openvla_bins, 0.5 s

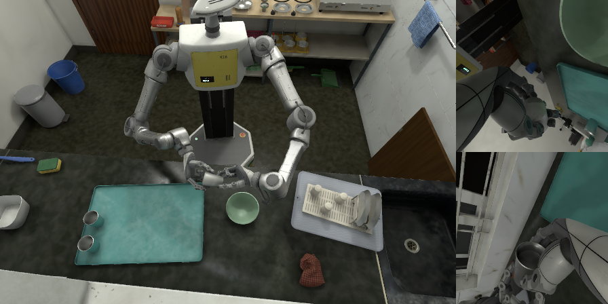R -81 114 1024, 89 39 -25, -38 92 10, 50, tips 13 17 134, 26 83 135, 7 82 135, -11 47 60. L -33 124 1029, -98 22 -2, 13 50 -85, 48, tips 13 -18 134, 26 -83 136, 7 -82 136, -11 -43 71. Base. Camera 1137, -1 -52 -86

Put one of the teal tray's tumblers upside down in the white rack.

128 128 128 128 128 128 87 128 128 128 128 128 128 128 127 128 128 128 128 123 127 128 128 128 128 73 130 105 121 127 141 125 128 141 123 128 128 125 128 128 128
